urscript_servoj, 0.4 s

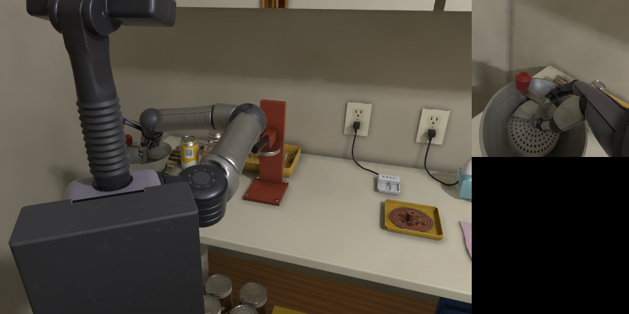R joints 107 43 72 102 -124 -61 113, 608 -77 145, 28 39 -88, 85 -53 3, 40, tips 12 13 105, 20 65 106, 5 66 106, -9 34 55. Torso joints 746. Base. Camera -572 -48 671, 86 -25 -44, -28 -96 -2
servoj([1.8719, 0.7449, 1.2626, 1.7784, -2.1566, -1.0591, 1.9700])
rq_move(129)
set_thumb([0.012, 0.013, 0.105])
set_index([0.020, 0.065, 0.106])
set_middle([0.005, 0.066, 0.106])
set_ring([-0.009, 0.034, 0.055])
set_torso([0.746])
set_base([0.000, 0.000, 0.0000])

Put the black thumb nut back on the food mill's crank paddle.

servoj([1.9218, 0.7407, 1.2830, 1.7620, -2.0868, -1.0861, 1.9204])
rq_move(128)
set_thumb([0.013, 0.013, 0.105])
set_index([0.020, 0.066, 0.106])
